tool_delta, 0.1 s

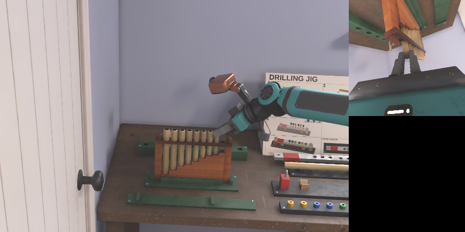R 167 815 1569, -69 66 28, -38 0 -93, 14. Camera 1008, 2 44 90, 100 -3 0

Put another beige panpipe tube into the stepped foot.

R502501501500500500487
